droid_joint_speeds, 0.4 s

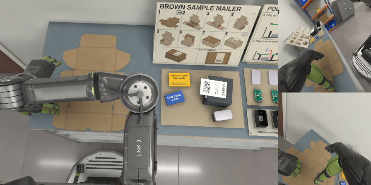R joints 115 4 -86 100 -101 95 -86, 418 86 329, 0 0 -100, 100 0 0, 96, tips 15 -12 123, 21 106 124, 4 106 125, -13 107 122, -28 104 102. L joints 43 65 -49 120 101 -63 -43, 358 176 115, -1 -11 -99, -9 99 -11, 96, tips 15 12 123, 21 -106 124, 4 -106 125, -13 -107 122, -28 -104 102. Torso joints 416. Base. Camera 164 -228 1014, 31 1 -95, 3 -100 0

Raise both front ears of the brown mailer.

[0.00, 0.00, 0.00, 0.00, 0.00, 0.00, 0.00, 0.00, 0.000, 0.000, 0.000, 0.000, 0.000, 0.000, 0.000, 0.000, 0.000, 0.000, 0.000, 0.000, 0.000, 0.000, 0.000, 0.16, -0.04, -0.28, -0.03, 0.07, 0.08, -0.22, 0.00, 0.000, 0.000, 0.000, 0.000, 0.000, 0.000, 0.000, 0.000, 0.000, 0.000, 0.000, 0.000, 0.000, 0.000, 0.000, 0.000, 0.000, 0.000, 0.000]
